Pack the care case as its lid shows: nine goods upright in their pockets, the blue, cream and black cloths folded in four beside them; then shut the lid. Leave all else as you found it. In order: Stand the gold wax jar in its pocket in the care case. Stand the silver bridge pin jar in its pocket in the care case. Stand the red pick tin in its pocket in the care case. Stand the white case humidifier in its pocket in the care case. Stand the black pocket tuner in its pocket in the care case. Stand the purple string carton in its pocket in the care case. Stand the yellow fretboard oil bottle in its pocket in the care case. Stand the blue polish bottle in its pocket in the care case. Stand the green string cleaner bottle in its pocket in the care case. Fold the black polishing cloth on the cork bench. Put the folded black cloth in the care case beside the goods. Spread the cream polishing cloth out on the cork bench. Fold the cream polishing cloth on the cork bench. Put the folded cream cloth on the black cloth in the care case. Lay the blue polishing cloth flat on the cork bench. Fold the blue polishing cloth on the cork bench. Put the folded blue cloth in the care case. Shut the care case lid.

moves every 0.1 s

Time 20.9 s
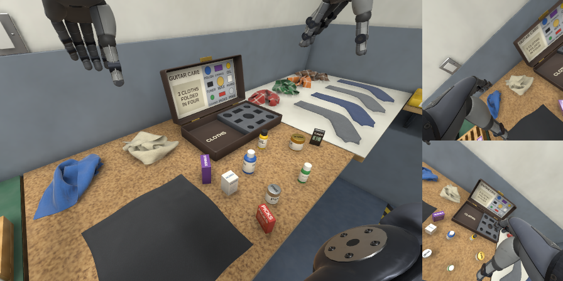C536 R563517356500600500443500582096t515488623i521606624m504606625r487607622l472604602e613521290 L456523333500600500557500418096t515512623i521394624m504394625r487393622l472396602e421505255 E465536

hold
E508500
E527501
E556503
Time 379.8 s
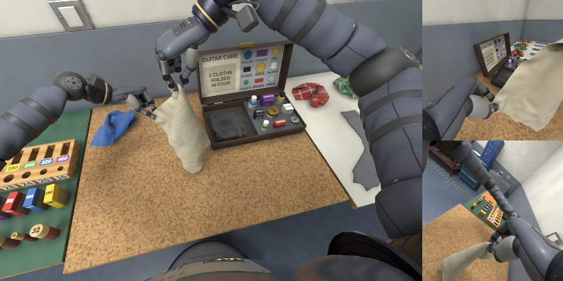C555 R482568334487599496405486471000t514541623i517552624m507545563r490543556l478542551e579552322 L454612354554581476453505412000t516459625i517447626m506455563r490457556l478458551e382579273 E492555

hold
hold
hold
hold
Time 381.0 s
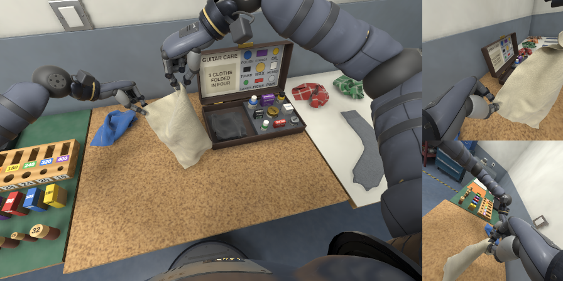C555 R483570337485599500401485498000t514541623i517552624m507545563r490543556l478542551e585552320 L447605352548587487461508408000t516459625i517447626m506455563r490457556l478458551e376574268 E492555

R503504506501519501500 L485483495504494506500
R503504506501518501500 L486483495504494506500
R504504506500518501500 L486483495504495506500
R504504506500518501500 L485483495505495506500
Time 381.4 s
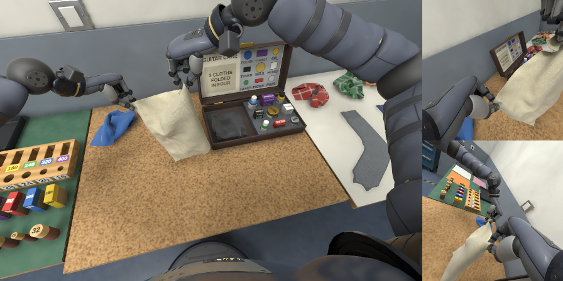C555 R485572340484599504404483524000t514541623i517552624m507545563r490543556l478542551e590551318 L440598351541591496468510406000t516459625i517447626m506455563r490457556l478458551e372568263 E492555

R503504507500519501500 L485484495505494506500
R503504506500519501500 L486484495504494506500
R503504506501518501500e504493498 L489484495504495506500
R503503507501518500500 L492484495504495507500i507534481
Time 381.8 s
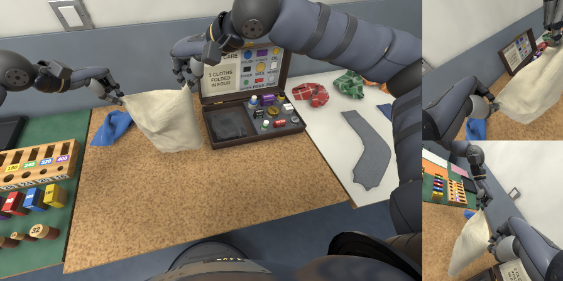C555 R486573343484598508413482546000t513541623i517552624m507545563r490543556l478542551e592549317 L435592349533594504474514404000t516459625i517447626m506455563r490457556l478458551e369564258 E492555

R503502507500518500500 L495484495503495507500
R503502507500518500500 L496485496503495508500e497489497
R503502507501518501500 L498485496503496508500
R502502507501519501500 L498485495503496508500
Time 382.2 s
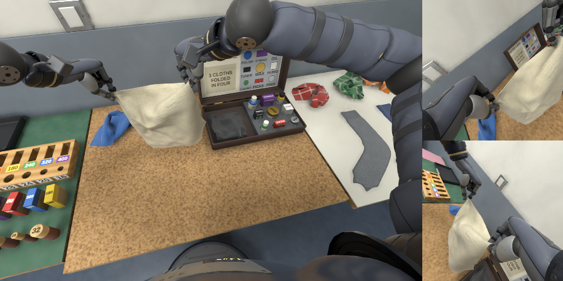C555 R487575347486598514431481569000t513541623i517552624m507545563r490543556l478542551e591547317 L433585347521597512480516403000t516460625i516447626m506455563r490457556l478458551e368560257 E492555

R502503507501519501500 L498485494503495507500
R502502508501518500500 L497485495504495507500
R503502508501518500500 L497486495504496508500
R502502507501518500500 L498486495503496508500
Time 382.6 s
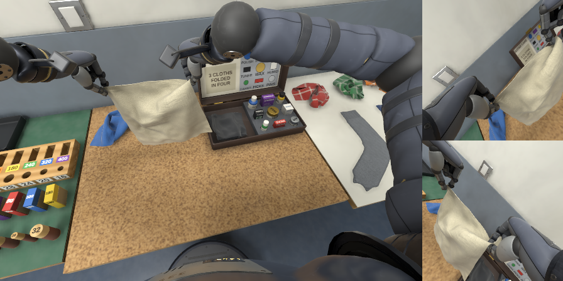C555 R488575350490598517449480584000t514541623i517552624m507545563r490543556l478542551e586547319 L431580346510598518484519403000t516460625i516447626m506455563r490457556l478458551e368558257 E492555

R502502505501515500500 L499488496502496506500
R501501504500510500500 L499491497502497504500
R501501502500505500500
R501500500500502500500 L500499499500500501500
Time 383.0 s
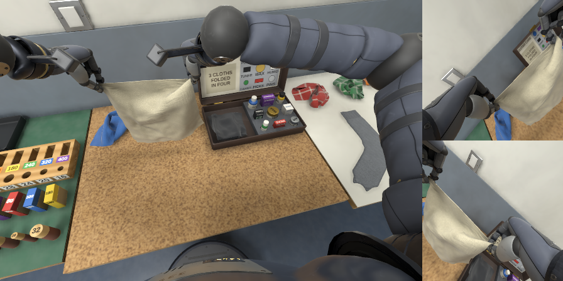C555 R489576351492598519463479591000t514541623i517552624m507545563r490543556l478542551e583546321 L430576344503598521487521403000t516460625i516447626m506455563r490457556l478458551e368556258 E492555

L500500500
R500500500
hold
hold
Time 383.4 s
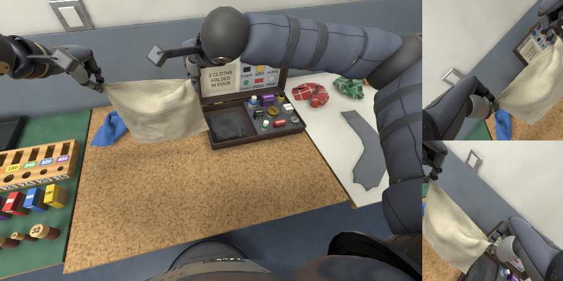C555 R489576352492598519463479591000t514541623i517552624m507545563r490543556l478542551e582547321 L430576344503598520486521403000t516460625i516447626m506455563r490457556l478458551e368556258 E492555

hold
hold
hold
hold
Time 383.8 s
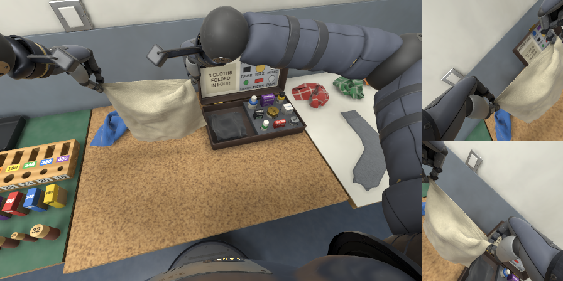C555 R489576352492598519463479591000t514541623i517552624m507545563r490543556l478542551e582547321 L430576344503598521486521403000t516460625i516447626m506455563r490457556l478458551e368556258 E492555

hold
hold
hold
hold
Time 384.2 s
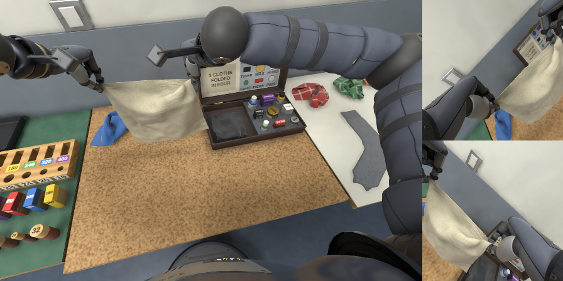C555 R489576351492598519463479591000t514541623i517552624m507545563r490543556l478542551e583547321 L430576344503598520486521403000t516460625i516447626m506455563r490457556l478458551e368556258 E492555

hold
hold
hold
hold
